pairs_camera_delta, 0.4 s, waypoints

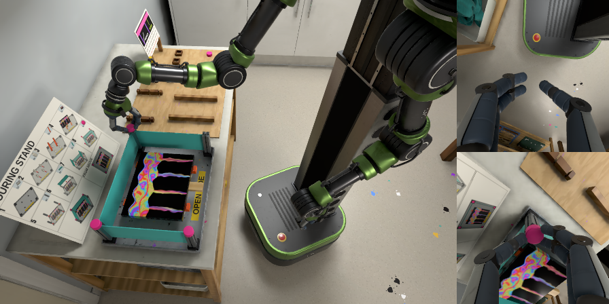R -363 -92 1045, 6 52 85, 77 -57 29, 19, tips 0 -17 144, 12 20 146, -12 17 146. L 309 277 1112, -2 59 81, 93 -29 23, 20, tips 0 19 145, 12 -18 146, -12 -18 146. Base. Camera 1748, -2 -58 -82

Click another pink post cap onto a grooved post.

R: position x=+2 y=+11 z=+14 grip=-15 thumb thumb_x=+0 thumb_y=+27 thumb_z=-14 index index_x=+0 index_y=-28 index_z=-13 middle middle_x=+0 middle_y=-24 middle_z=-11 | L: position x=+0 y=+0 z=+0 grip=+1 thumb thumb_x=+0 thumb_y=+0 thumb_z=+1 index index_x=+0 index_y=+0 index_z=+1 middle middle_x=+0 middle_y=+0 middle_z=+1 | base forward=+0 left=+0 turn_left=+0.0
